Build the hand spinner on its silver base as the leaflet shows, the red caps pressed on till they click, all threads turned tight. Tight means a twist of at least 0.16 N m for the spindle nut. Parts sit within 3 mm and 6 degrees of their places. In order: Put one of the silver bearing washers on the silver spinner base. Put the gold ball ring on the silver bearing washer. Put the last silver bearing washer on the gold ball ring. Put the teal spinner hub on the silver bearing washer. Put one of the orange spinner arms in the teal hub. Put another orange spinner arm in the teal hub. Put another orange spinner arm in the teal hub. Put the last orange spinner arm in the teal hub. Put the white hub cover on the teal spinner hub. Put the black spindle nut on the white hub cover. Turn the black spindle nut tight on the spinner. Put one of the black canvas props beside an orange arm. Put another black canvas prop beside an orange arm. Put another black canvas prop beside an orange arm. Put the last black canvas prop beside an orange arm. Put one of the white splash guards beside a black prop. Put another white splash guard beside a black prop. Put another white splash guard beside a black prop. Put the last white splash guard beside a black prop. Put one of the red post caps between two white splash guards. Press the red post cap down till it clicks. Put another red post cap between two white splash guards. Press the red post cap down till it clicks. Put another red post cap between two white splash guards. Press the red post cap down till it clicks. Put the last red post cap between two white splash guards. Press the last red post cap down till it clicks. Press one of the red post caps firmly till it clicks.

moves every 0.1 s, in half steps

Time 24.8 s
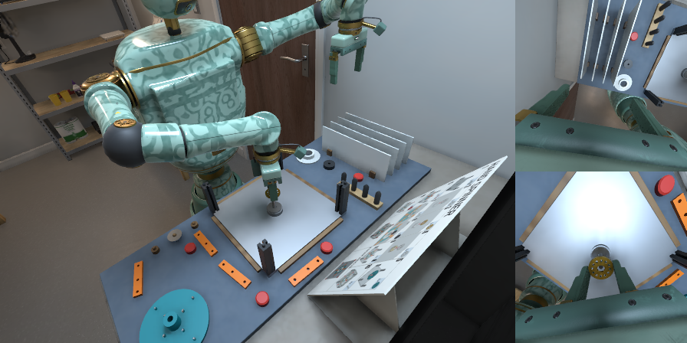C541 R490637382501600499515499401041e425565354 L556590459499600501422500437110e548556527

R498516501
R498516501
R498514501
R498518501
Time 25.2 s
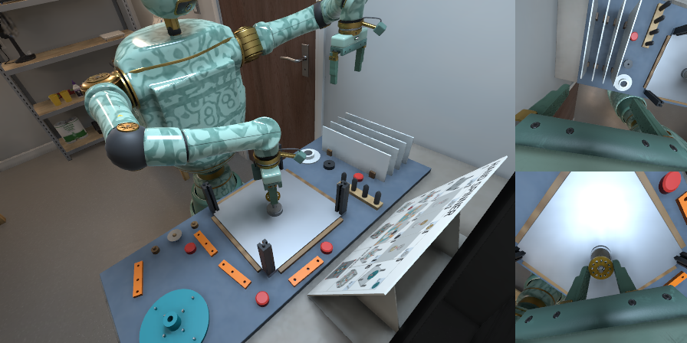C541 R490640382501600499515499401041e425567354 L556590459499600501422500437110e548556527

R500526500
R500536500
R500542500499500498500
R498538501
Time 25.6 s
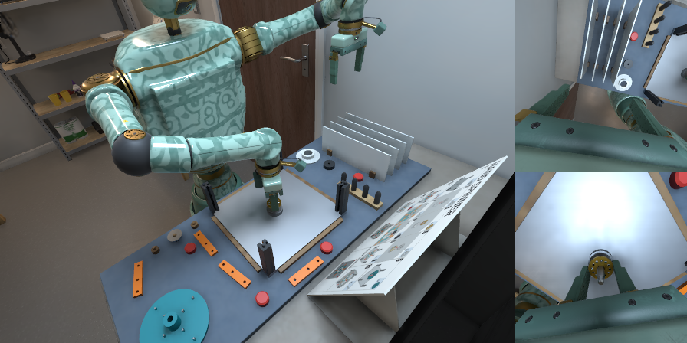C541 R490649382501600499515499401041e426571355 L556590459499600501422500437110e548556527

R498528501
R498514501
hold
R500500500
hold
R500500500500500500516
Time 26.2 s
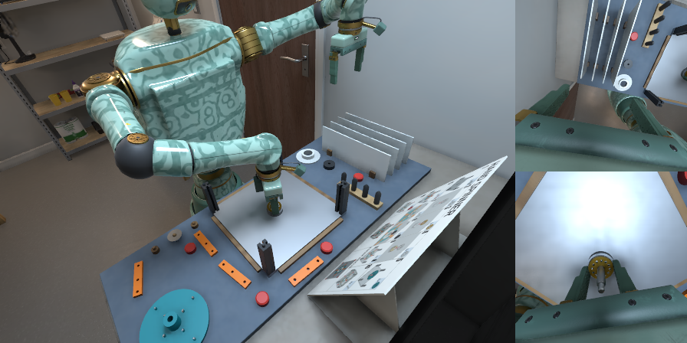C541 R490651382501600499515499401041e426574355 L555590459499600501422500437110e548556527

hold
hold
hold
R498496501
R488484499
